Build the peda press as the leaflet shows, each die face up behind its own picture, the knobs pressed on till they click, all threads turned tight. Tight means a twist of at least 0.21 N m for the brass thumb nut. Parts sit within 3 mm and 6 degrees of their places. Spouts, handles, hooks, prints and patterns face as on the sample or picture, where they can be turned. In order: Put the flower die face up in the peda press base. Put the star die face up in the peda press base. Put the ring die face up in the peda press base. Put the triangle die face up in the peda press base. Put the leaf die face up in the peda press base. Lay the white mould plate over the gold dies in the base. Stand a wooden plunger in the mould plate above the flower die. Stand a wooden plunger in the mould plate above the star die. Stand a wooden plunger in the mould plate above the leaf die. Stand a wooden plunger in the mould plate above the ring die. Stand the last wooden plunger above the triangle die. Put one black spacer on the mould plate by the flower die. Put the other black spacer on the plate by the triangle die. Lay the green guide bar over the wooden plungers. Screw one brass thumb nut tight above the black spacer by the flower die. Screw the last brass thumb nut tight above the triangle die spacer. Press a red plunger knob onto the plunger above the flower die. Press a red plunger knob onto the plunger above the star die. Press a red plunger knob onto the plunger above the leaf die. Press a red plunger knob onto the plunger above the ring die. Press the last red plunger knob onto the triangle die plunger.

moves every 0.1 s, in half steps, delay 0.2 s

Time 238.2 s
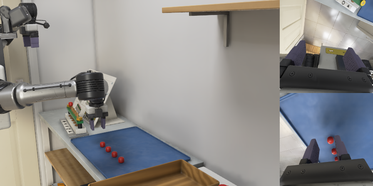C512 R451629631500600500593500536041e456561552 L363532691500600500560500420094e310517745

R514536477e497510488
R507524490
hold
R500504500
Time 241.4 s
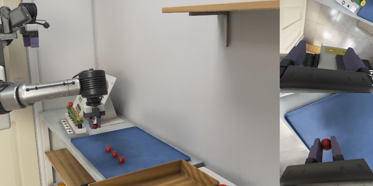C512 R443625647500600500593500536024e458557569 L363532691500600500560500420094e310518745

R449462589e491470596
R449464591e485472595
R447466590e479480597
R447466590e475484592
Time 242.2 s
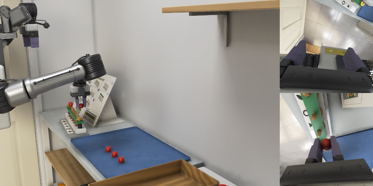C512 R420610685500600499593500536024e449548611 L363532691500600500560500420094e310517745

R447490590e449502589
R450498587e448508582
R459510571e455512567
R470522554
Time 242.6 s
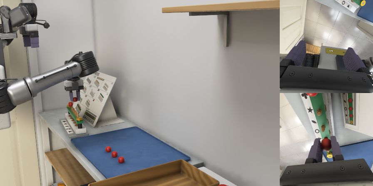C512 R409607705500600499593500536024e439548630 L363532691500600500560500420094e310517745

R484526529
R493522512
R500512502
hold
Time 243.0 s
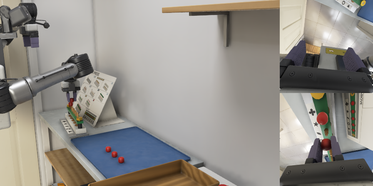C512 R405612712500600500593500536024e434552637 L363532691500600500560500420094e310517745

hold
hold
R500508500
R500518500
R500522500
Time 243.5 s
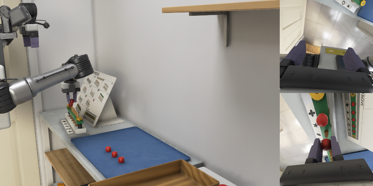C512 R405612712500600500593500536024e434553637 L363532691500600500560500420094e310517745

R500520500
R500516500
R500514500
R500516500
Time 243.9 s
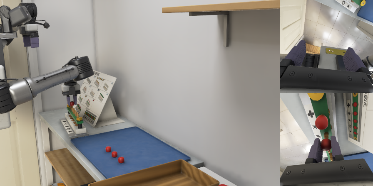C512 R405617712500600500593500536024e434555638 L363532691500600500560500420094e310517745

R500518500
R500518500
R500522500
R500528498
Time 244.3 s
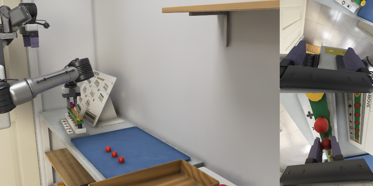C512 R405619712500600500593500536024e434557638 L363532691500600500560500420094e310517745

R500530498
hold
hold
R498516496
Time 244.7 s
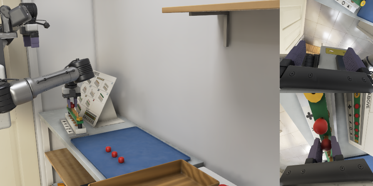C512 R405620713500600500593500536024e434557638 L363532691500600500560500420094e310517745

R498504496
R500492496e498488500
R500482498
R500482500
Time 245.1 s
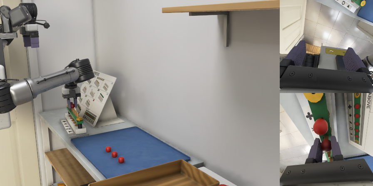C512 R405620713500600500593500536024e434557638 L363532691500600500560500420094e310517745

hold
hold
hold
R500510500
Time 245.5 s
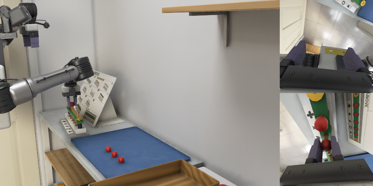C512 R405618712500600500593500536024e434555638 L363532691500600500560500420094e310517745

R500518500
R500516500
hold
hold
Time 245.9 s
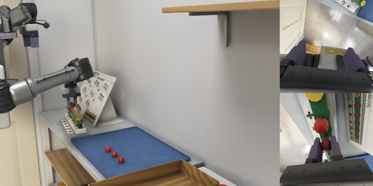C512 R405620712500600500593500536024e434557638 L363532691500600500560500420094e310517745

R500500498500500500517
hold
hold
hold
hold
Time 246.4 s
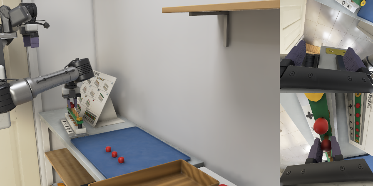C512 R405620712500600500593500536032e434557638 L363532691500600500560500420094e310517745

R500500502
R500498502
R502488498
R505474492
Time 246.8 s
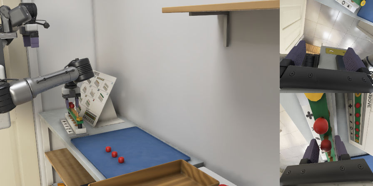C512 R405620712500600500593500536041e434557638 L363532691500600500560500420094e310517745

R514458475
R525450454
R541458431e543464429
R551474411e550472413
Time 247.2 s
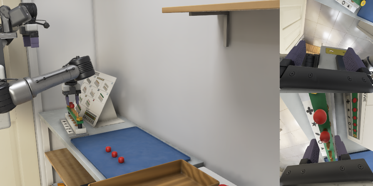C512 R407612707500600500593500536041e438552632 L363532691500600500560500420094e310517745

R555490404e551482405
R555502402e550492399
R555510402e543500401
R555516402e537506400
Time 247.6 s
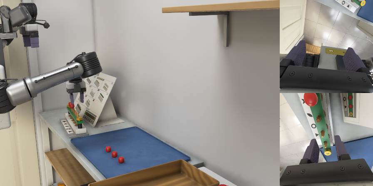C512 R419609688500600500593500536041e448547613 L363532691500600500560500420094e310517745

R555520404e531510400
R553522404e525514400
R553524406e519514399
R553526406
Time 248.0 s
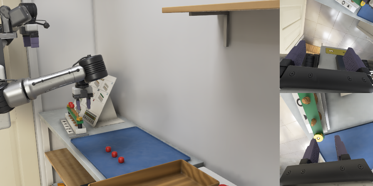C512 R430613667500600500593500536041e455549591 L363532691500600500560500420094e310517745

R555528406
R555530406
R553534406
R551536407e489522401
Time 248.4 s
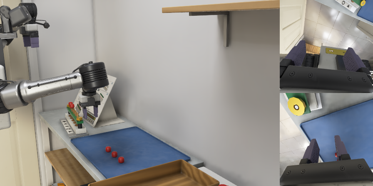C512 R442619647500600500593500536041e457554568 L363532691500600500560500420094e310517745

R553536408e483520402
R553538410e481528410
R551540411e478532416
R546542417e475524426
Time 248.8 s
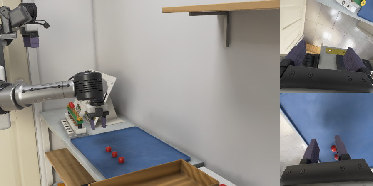C512 R453626627500600500593500536041e454560548 L363532691500600500560500420094e310518745

R539540431
R532534446
R521526465
R511518483
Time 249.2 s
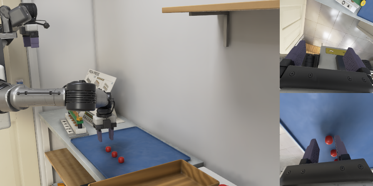C512 R462635612500600500593500536041e449565535 L363532691500600500560500420094e310517745

R504510494
hold
hold
hold
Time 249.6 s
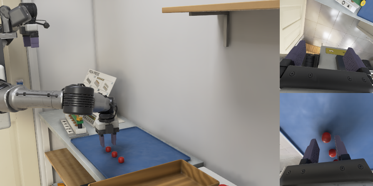C512 R463637610500600500593500536041e449566533 L363532691500600500560500420094e310517745

R500516500
R500530500
R498534500
R500526500
R500514500
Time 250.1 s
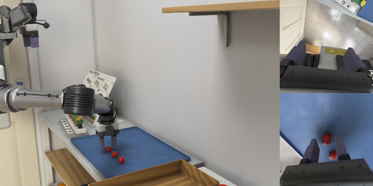C512 R463641610500600500593500536041e449568534 L363532691500600500560500420094e310517745

R500506500
hold
R500500500
R500498500500500500460
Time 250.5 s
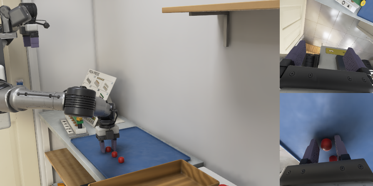C512 R463644610500600500593500536041e450569535 L363532691500600500560500420094e310517745

hold
R500500500
hold
hold
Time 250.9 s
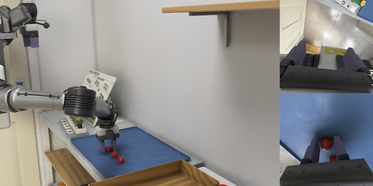C512 R463644610500600500593500536029e450568535 L363532691500600500560500420094e310517745

hold
R500498500
R500488502
R495476508
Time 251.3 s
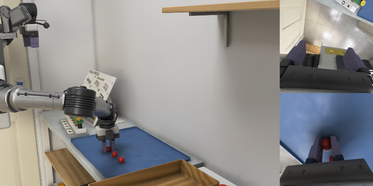C512 R463644610500600500593500536024e450568535 L363532691500600500560500420094e310517745

R484460527
R472448548e514474533
R461444569e520466552
R452448581e525468572
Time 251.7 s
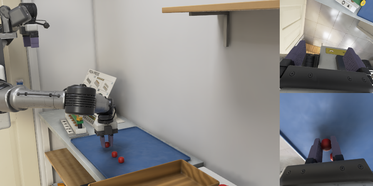C512 R460636615500600500593500536024e451565538 L363532691500600500560500420094e310517745

R448452586e524470580
R447458590e522472588
R447462590e517474592
R447462590e511470597
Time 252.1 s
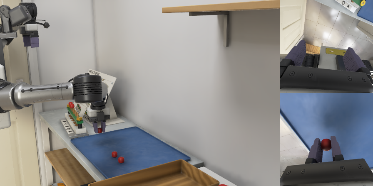C512 R449626633500600500593500536024e456559554 L363532691500600500560500420094e310517745

R447466592
R445468592
R445470592
R445472592
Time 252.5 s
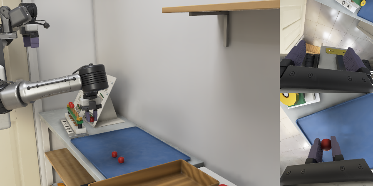C512 R438618652500600500593500536024e457553575 L363532691500600500560500420094e310518745

R445474594e482478603
R443476594e476478603
R445476594e471484600
R445482592e467492596
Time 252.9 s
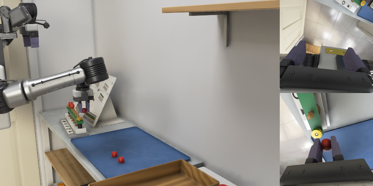C512 R426612673500600500593500536024e454549598 L363532691500600500560500420094e310517745

R445486592e461496595
R447490590e457500591
R454500577e462508575
R464508559e468508560
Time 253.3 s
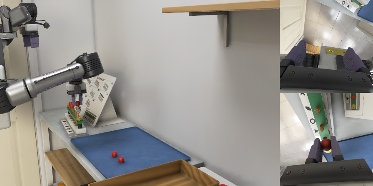C512 R414609692500600499593500536024e446548618 L363532691500600500560500420094e310518745

R479514535
R491516515
R498510506
R500504502
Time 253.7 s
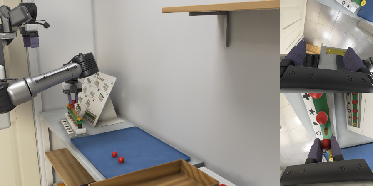C512 R409612701500600500593500536024e441550627 L363532691500600500560500420094e310517745

hold
hold
R500510500
R500518500
R500522500
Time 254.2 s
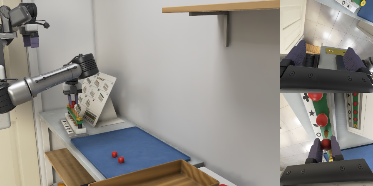C512 R409612701500600500593500536024e441551628 L363532691500600500560500420094e310517745

R500520500
R500518500
R500516500
R500516500
